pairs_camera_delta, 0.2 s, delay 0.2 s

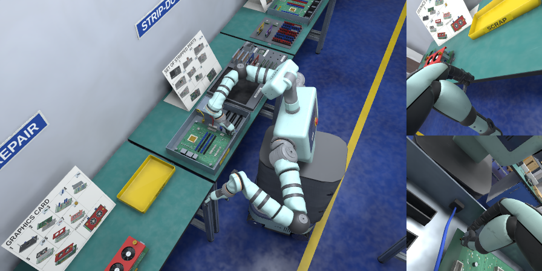R 147 -7 1829, 6 59 80, 79 46 -40, 2, tips 13 29 105, 13 50 105, 6 38 53. L 64 305 1511, 6 59 80, 98 -18 6, 81, tips 13 10 103, 18 -89 104, 3 -90 105. Base. Camera 1511, -6 -59 -80

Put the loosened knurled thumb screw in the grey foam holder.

R: position x=-1 y=-7 z=-10 rotation rx=+0.1 ry=+0.0 rz=+0.0 grip=-2 thumb thumb_x=+0 thumb_y=+4 thumb_z=-1 index index_x=+0 index_y=-4 index_z=-1 middle middle_x=+0 middle_y=-1 middle_z=+2 | L: position x=+0 y=+0 z=+0 rotation rx=-0.1 ry=+0.0 rz=+0.0
